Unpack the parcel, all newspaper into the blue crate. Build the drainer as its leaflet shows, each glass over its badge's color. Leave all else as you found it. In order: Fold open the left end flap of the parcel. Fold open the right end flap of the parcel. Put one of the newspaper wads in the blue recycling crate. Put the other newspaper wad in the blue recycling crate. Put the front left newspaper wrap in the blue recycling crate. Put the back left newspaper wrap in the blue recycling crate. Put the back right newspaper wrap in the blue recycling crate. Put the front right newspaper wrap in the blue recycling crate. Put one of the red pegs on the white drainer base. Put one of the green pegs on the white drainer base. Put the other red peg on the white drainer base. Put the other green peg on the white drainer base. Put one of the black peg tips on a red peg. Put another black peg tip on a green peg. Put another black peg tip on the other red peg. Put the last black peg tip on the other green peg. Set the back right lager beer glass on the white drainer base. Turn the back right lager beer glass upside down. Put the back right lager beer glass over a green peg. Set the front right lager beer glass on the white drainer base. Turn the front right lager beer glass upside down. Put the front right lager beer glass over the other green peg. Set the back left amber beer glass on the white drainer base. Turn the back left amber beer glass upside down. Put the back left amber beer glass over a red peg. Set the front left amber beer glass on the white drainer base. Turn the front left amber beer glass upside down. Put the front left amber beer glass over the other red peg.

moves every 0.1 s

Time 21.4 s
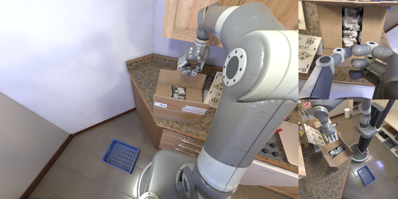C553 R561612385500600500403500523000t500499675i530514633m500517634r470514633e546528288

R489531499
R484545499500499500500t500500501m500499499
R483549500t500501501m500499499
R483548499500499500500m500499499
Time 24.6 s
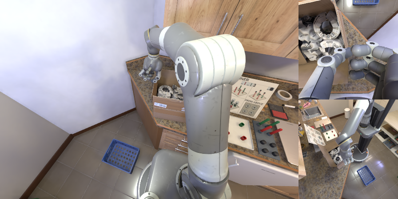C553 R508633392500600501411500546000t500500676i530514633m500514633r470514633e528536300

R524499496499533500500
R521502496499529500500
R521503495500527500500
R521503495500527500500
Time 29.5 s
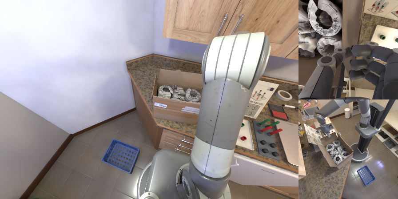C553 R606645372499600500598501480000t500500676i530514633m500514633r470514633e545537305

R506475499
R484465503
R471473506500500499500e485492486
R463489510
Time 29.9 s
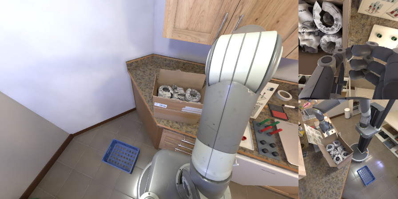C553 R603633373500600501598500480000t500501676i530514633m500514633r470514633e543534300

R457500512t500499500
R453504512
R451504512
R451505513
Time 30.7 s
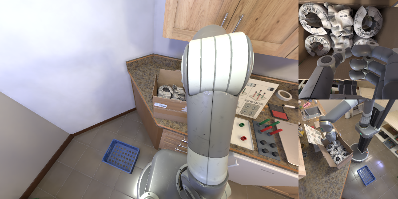C553 R561637383500600500598500480000t500500676i530514633m500514633r470514633e529534296

R483502504
hold
hold
hold
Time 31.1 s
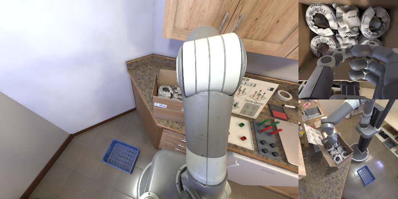C553 R557637384500600500598500480000t500500676i530514633m500514633r470514633e527534296

Rt500496502i500501505m500501505r500501505
Rt500474508i500511525m500512525r500511525
Rt500445509i500540544m500541544r500540544
Rt500431504i500560539m500560539r500560539
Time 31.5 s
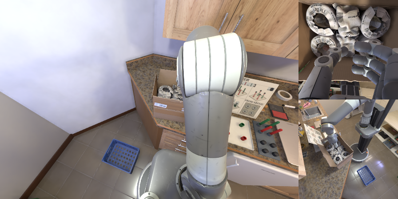C553 R557637384500600500598500480024t500479683i530527659m500527659r470527659e527534296

Rt500432494i500563519m500563519r500563519
Rt500452491i500540503m500540503r500540503
Rt500471491
Ri500506499m500506499r500506499
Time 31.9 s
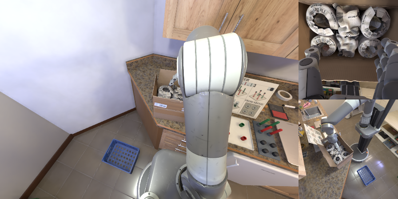C553 R557637384500600500598500480152t500413679i530589679m500589678r470589679e527534296

hold
R500503502501500500500t500506499i500492500m500491500r500492500
R500510504502500500500t500510499i500488500m500488500r500488500
R500515505503500499500t500511500i500489500m500489500r500489500
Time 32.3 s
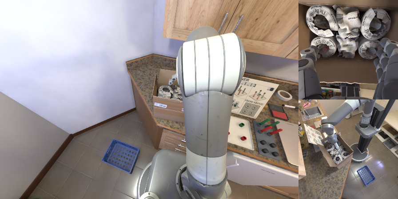C553 R557639385500600501598500480144t500415677i530582679m500582679r470582679e527534297

R500516506504500499500t500509499i500490499m500490499r500490499
R500515506504500499500t500507499i500490499m500489499r500490499e494504504
R501515505504500499500t500507500i500489500m500489500r500489500
R500516505504500499500t500507500i500488500m500488500r500488500
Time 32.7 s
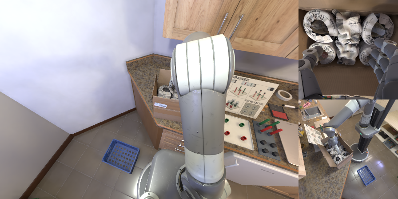C553 R557646388502600507598500480121t500424676i530569678m500569678r470569678e525536299

R500516506503500499500t500507500i500488500m500487500r500488500
R501515505503500500500t500508500i500488500m500488500r500488500
R500515505504500500500t500508500i500488500m500488500r500488500
R500515505504500499500t500509499i500488500m500488500r500488500
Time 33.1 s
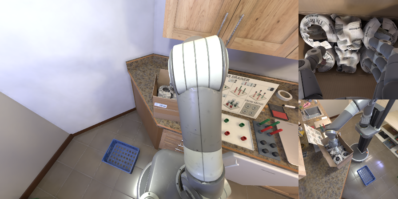C553 R557653390502599511598500480099t500432676i530555678m500555678r470555678e524538301

R500515506504500499500t500510500i500495500m500495500r500495500
R500516506504500499500t500511500i500495500m500495500r500495500
R501516506504500499500t500511500i500496500r500496500
R501516505504500499500t500511500
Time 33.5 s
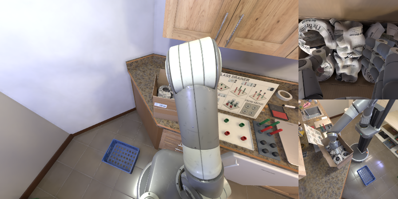C553 R557660393504599517598500480080t500443676i530548678m500547678r470548678e523540304

R501518504503500500500t500501500i500498500m500498500r500498500
R500522503503500500500t500506500i500495500m500495500r500495500
R500525502t500501500i500499500m500499500r500499500
R500528500t500507500i500497500m500498500r500497500
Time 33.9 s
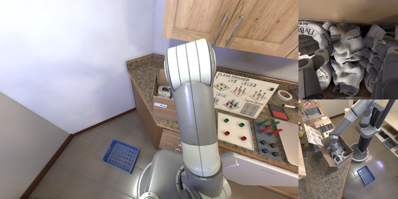C553 R557670395504598520598500480071t500449676i530544678m500544678r470544678e523543308

R500531500t500503500i500502500m500502500r500502500
R500526500t500503500
R499514500m500503501
hold
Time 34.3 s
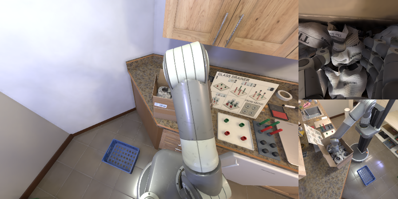C553 R557679395505598520598500480069t500452676i530545678m500545677r470545678e523546313

Rm500502501
Rt500505500i500495500m500496500r500495500
Rm500495500
Rt500505500i500495500
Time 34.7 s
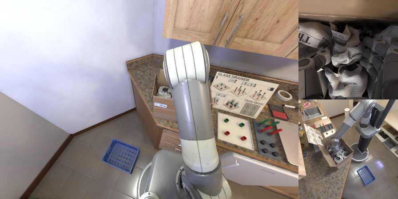C553 R557679395504598521598500480066t500454676i530542678m500544678r470543678e524546313

Rt500505500i500495500m500495500r500495500
Rt500505500i500495500m500495500r500495500
Rt500500499i500495500r500495500
Ri500495500m500495500r500495500
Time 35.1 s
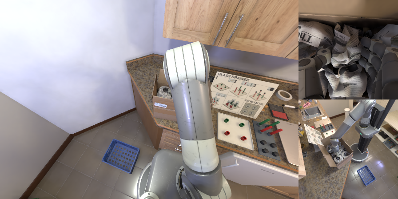C553 R557679395504598521598500480063t500455676i530537678m500542678r470541678e524546313

Ri500495500m500495500r500494500
Ri500495500m500495500
Rt500500501i500495500m500495500r500494499
Ri500494500m500495500r500494500
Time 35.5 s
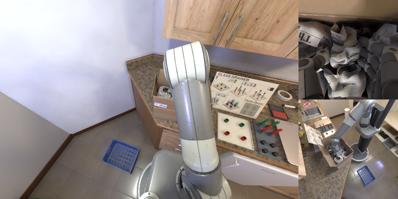C553 R557679395504598521598500480063t500453676i530532678m500539678r470538679e524546313

Ri500494500m500495500r500494500
Rt500501500i500494500m500494500r500494500
Rt500500499i500494499r500493499
Ri500493499m500494499r500493499
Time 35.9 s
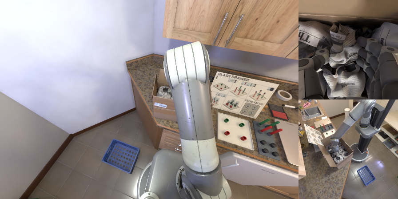C553 R557679395504598521598500480062t500450676i530528679m500535679r470534679e524546313

Ri500493499m500494499r500493499
Rt500501500m500494499r500493499
Rt500501500i500494499r500493499
Rt500501500i500494499m500494499
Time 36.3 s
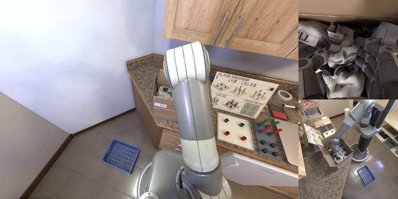C553 R557679395504598521598500480061t500448676i530524678m500532678r470530679e524546313

Rt500501500i500494500m500495500r500494499
Rt500501500m500495500r500494499
Ri500494500m500495500r500494500
Rt500501500i500493499m500494499r500494499
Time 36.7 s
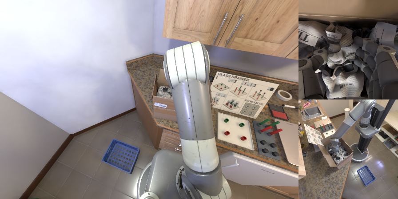C553 R557679395504598521598500480059t500446676i530520679m500529679r470527679e524546313

Rt500501500i500493499m500494499r500494499
Rt500501500i500493499m500494499r500493499
Rt500501500i500493499
Ri500493499m500494499r500494499
